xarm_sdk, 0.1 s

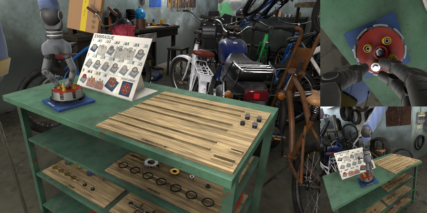R 710 148 109, 0 0 -100, 55 -84 0, 18, tips 0 -21 177, 15 20 178, -15 20 178. Base. Camera -171 -511 403, 90 24 -37, 25 -97 0
arm.set_servo_cartesian([710.0, 148.2, 108.7, 180.0, -0.2, 33.1])
arm.set_gripper_position(102)
arm.move_thumb(0.0, -21.1, 176.5)
arm.move_index(15.2, 19.6, 178.3)
arm.move_middle(-15.2, 19.8, 178.3)
base.move(0.0, 0.0, 0.0)

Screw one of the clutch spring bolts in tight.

arm.set_servo_cartesian([709.7, 148.7, 107.5, 179.8, -0.6, 45.1])
arm.set_gripper_position(105)
arm.move_thumb(0.0, -22.0, 176.9)
arm.move_index(15.2, 19.3, 178.2)
arm.move_middle(-15.2, 20.6, 178.1)
